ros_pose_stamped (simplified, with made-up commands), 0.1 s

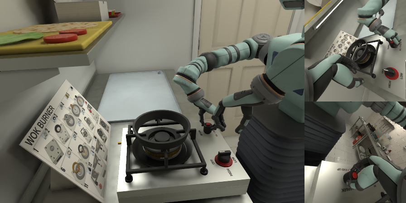R 459 101 113, 0 0 -100, -74 67 0, 24, tips 13 21 104, 20 57 105, 6 57 105. L 497 310 256, 0 0 -100, -82 57 0, 22, tips 13 -22 104, 20 -56 105, 5 -56 105. Base. Camera 721 668 537, -8 -88 -47, -99 12 -4
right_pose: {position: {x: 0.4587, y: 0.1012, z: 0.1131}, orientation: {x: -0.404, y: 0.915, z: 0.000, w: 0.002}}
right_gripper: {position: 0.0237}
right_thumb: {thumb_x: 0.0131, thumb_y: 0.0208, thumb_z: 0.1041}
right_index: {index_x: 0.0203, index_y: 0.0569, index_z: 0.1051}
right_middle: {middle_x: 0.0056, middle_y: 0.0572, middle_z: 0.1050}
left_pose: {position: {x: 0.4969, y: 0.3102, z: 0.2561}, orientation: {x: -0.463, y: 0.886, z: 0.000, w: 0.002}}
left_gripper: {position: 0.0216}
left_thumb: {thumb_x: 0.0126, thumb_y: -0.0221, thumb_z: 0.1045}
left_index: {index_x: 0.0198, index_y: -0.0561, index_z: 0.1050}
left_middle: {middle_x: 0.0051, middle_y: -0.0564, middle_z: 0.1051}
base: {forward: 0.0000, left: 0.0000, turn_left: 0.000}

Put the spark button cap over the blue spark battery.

right_pose: {position: {x: 0.4588, y: 0.1010, z: 0.1115}, orientation: {x: -0.210, y: 0.978, z: -0.001, w: 0.001}}
right_gripper: {position: 0.0090}
right_thumb: {thumb_x: 0.0151, thumb_y: 0.0348, thumb_z: 0.1001}
right_index: {index_x: 0.0193, index_y: 0.0499, index_z: 0.1031}
right_middle: {middle_x: 0.0054, middle_y: 0.0505, middle_z: 0.1022}
left_pose: {position: {x: 0.4970, y: 0.3108, z: 0.2559}, orientation: {x: -0.463, y: 0.886, z: 0.000, w: 0.002}}
left_gripper: {position: 0.0212}
left_thumb: {thumb_x: 0.0129, thumb_y: -0.0228, thumb_z: 0.1038}
left_index: {index_x: 0.0198, index_y: -0.0562, index_z: 0.1050}
left_middle: {middle_x: 0.0050, middle_y: -0.0566, middle_z: 0.1052}
base: {forward: -0.0001, left: 0.0001, turn_left: 0.000}
